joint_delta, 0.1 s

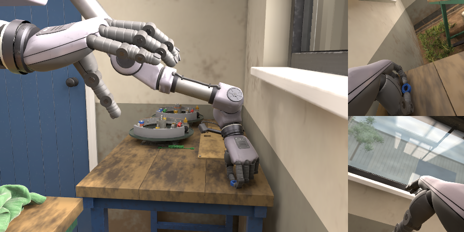R joints -37 8 140 6 -20 19, 381 -256 310, 70 26 -67, 71 -17 68, 96, tips 15 -12 123, 26 105 124, 5 106 125, -16 106 122, -40 102 103. L joints 32 0 42 38 -64 -82, 551 167 -9, 0 0 -100, -38 93 0, 10, tips 16 -28 108, 22 -62 109, 5 -44 73, -11 -40 65, -27 -38 58. Torso joints 618. Base. Camera 473 -675 346, -11 98 -19, 99 11 0

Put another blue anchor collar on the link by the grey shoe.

R499500500500500499500i500500500 L482501545493478518490t500493499i499506498m500500497r500500497l500500497 B500500500
